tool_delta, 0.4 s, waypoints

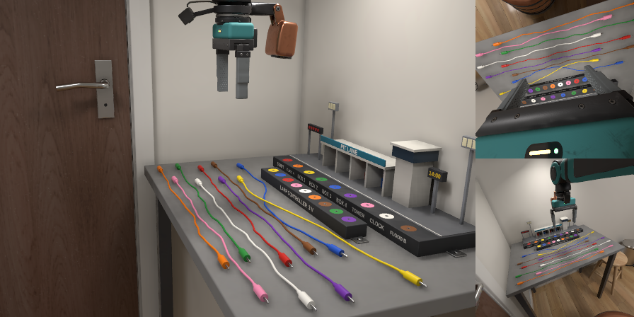R -11 96 905, 0 100 0, -32 0 95, 110. Camera 342, 0 25 97, 100 -1 0

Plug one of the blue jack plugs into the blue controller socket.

R496506504500500499448
